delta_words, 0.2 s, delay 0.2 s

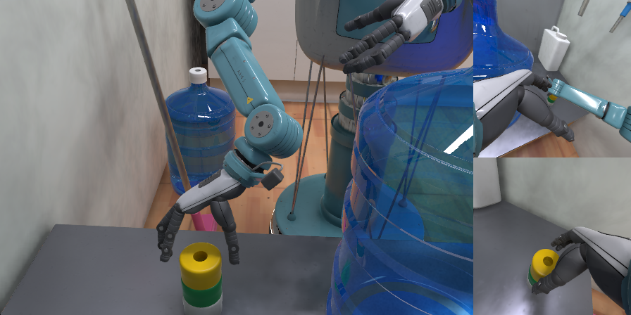R -56 506 496, -3 93 -37, -100 0 9, 91, tips 15 -6 124, 22 101 126, 4 100 126. L 177 230 677, -80 53 26, 22 -15 96, 96, tips 15 12 123, 21 -106 124, 4 -106 125. Camera 628, 0 55 84, 100 0 0

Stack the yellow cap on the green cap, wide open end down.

R right 11 up 53 away 43 open 5t500493499i500505499m500507500
